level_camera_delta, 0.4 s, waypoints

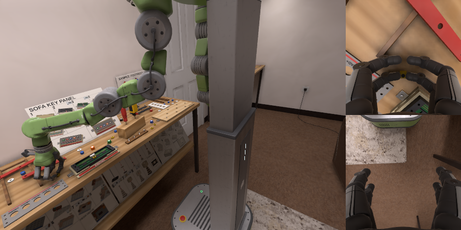R 379 705 1020, 1 100 0, -78 1 63, 126, tips 18 -74 147, 18 74 147, -18 74 147, -18 -74 147. L -596 502 523, -18 98 -1, -4 0 100, 8, tips 18 13 130, 18 -11 130, -18 -12 131, -18 12 130. Base. Camera 1330, -4 43 90, 100 9 0

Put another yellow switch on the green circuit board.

R500500500500500500500i500500500m500500500r500500500 L500486500500500500499t500500500i500501500m500503498r500497498 B500500500
